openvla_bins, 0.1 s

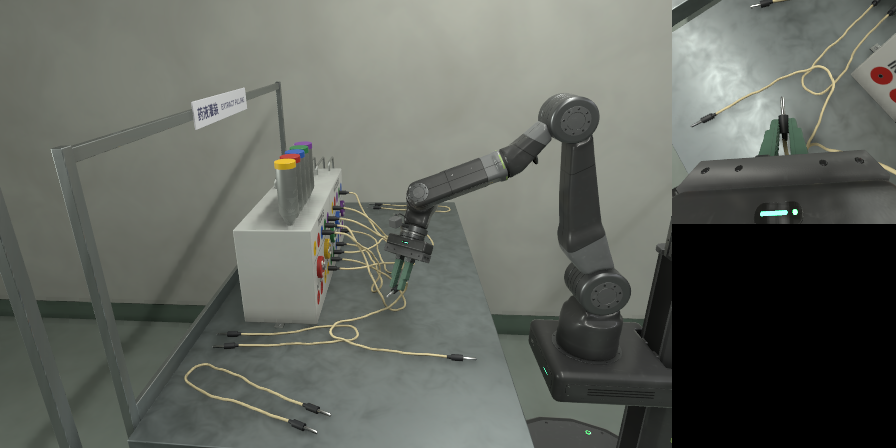R 156 153 1170, -29 95 -5, -76 -20 62, 13. Base. Camera 686, -5 -93 -36

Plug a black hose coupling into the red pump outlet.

123 126 137 127 150 138 1 128 128 128
